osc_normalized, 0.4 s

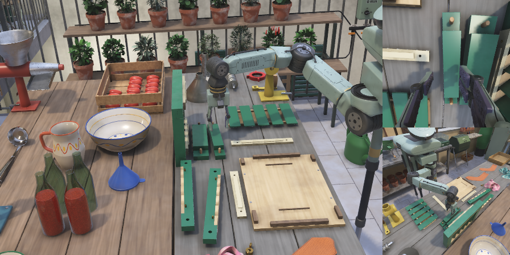R 747 -172 945, 0 0 -100, 100 4 0, 52. Base. Camera 866 1417 1848, 0 -87 -50, -100 3 -5

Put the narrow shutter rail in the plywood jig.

[0.031, 0.053, -0.200, 0.000, 0.002, 0.023, 0.14, 0.000, 0.000, 0.000]
